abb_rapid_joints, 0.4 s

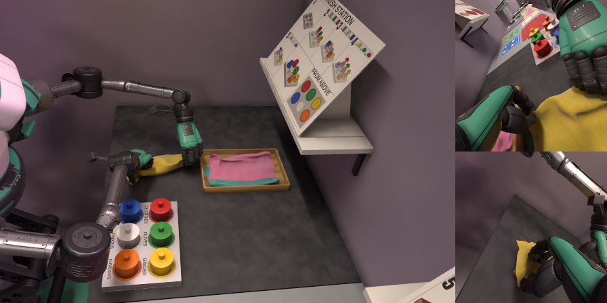R joints 94 11 -96 99 -114 38 -161, 419 215 801, 4 18 -98, 23 96 18, 45, tips 14 17 124, 21 77 126, 4 77 125, -13 78 122, -28 79 109. L joints 83 57 -69 79 110 -71 -60, 585 258 822, 1 -1 -100, -25 97 -1, 0, tips 14 -45 122, 21 -56 126, 4 -56 124, -13 -52 122, -27 -54 109. Torso joints 157. Base. Camera 545 -733 1694, 14 76 -64, 99 -11 10
T_ROB_R: MoveAbsJ [94.2,11.0,-95.7,98.5,-114.4,38.1,-160.6], vmax, fine, tool0;
T_ROB_R: g_MoveTo 45.1;
T_ROB_R: Set_thumb [14.3,16.8,124.1];
T_ROB_R: Set_index [21.4,77.1,125.6];
T_ROB_R: Set_middle [3.9,76.9,125.3];
T_ROB_R: Set_ring [-12.7,78.0,122.0];
T_ROB_R: Set_little [-27.7,79.3,109.4];
T_ROB_L: MoveAbsJ [83.3,56.9,-68.6,79.3,110.2,-70.8,-60.2], vmax, fine, tool0;
T_ROB_L: g_MoveTo 0.0;
T_ROB_L: Set_thumb [14.3,-45.1,121.7];
T_ROB_L: Set_index [20.7,-56.4,125.6];
T_ROB_L: Set_middle [4.2,-56.0,124.2];
T_ROB_L: Set_ring [-12.7,-51.6,121.5];
T_ROB_L: Set_little [-27.2,-53.6,109.3];
Set_torso [157.4];
Set_base [0.0,0.0,0.0];

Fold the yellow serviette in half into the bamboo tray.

T_ROB_R: MoveAbsJ [96.7,8.8,-94.9,96.5,-109.5,41.6,-162.9], vmax, fine, tool0;
T_ROB_R: g_MoveTo 42.2;
T_ROB_R: Set_thumb [15.1,21.0,124.4];
T_ROB_R: Set_index [21.4,74.1,125.6];
T_ROB_R: Set_middle [3.9,74.9,125.3];
T_ROB_R: Set_ring [-12.7,71.0,122.0];
T_ROB_R: Set_little [-27.7,73.3,109.4];
T_ROB_L: MoveAbsJ [83.3,56.6,-68.5,78.4,110.4,-71.1,-60.9], vmax, fine, tool0;
T_ROB_L: Set_thumb [17.1,-58.7,115.8];
T_ROB_L: Set_index [20.6,-43.5,120.6];
T_ROB_L: Set_middle [4.7,-53.1,122.3];
T_ROB_L: Set_ring [-12.7,-52.2,121.5];
T_ROB_L: Set_little [-27.1,-53.6,109.3];
